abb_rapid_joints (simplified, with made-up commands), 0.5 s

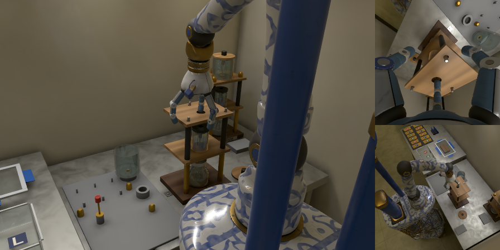R joints 5 0 0 125 -2 50 -15, 399 -38 287, 7 -4 -100, 98 19 6, 104, tips 0 -58 146, 53 30 147, -54 31 147. Torso joints 579. Base. Camera -299 462 676, 75 -51 -43, -55 -84 3
MoveAbsJ [5.3,0.1,0.1,125.3,-2.1,50.2,-14.8], v10, fine, tool0;
g_MoveTo 104.3;
Set_thumb [0.0,-57.6,146.4];
Set_index [52.5,30.1,146.5];
Set_middle [-54.1,31.1,146.8];
Set_torso [579.1];
Set_base [0.0,0.0,0.0];

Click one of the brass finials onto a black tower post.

MoveAbsJ [-0.8,1.2,6.0,119.3,-2.7,55.5,-16.2], v200, fine, tool0;
g_MoveTo 77.8;
Set_thumb [0.0,-47.4,146.4];
Set_index [37.4,21.7,146.5];
Set_middle [-40.2,23.0,146.8];
Set_base [-0.1,0.2,0.0];
